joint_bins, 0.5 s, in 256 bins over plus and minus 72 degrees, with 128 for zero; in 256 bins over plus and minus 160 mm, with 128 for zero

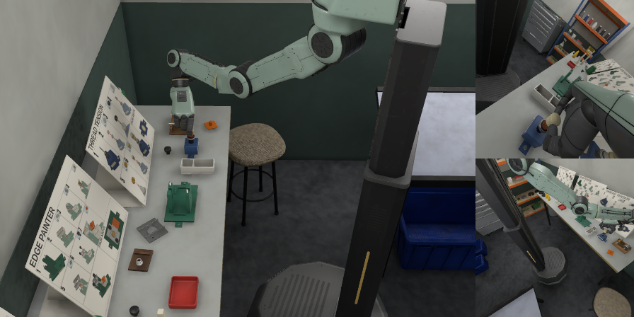R joints 24 44 42 26 -113 -135, 604 -161 99, 2 1 -100, -42 91 0, 12, tips 24 34 129, 24 76 131, 8 54 76, -13 52 67. Torso joints 743. Base. Camera -103 1222 1313, 26 -70 -66, -94 -34 -1

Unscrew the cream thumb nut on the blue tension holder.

138 103 173 148 148 198 41 128 124 128 127 131 128 128 128 128 128 128 128 128 128 128 128
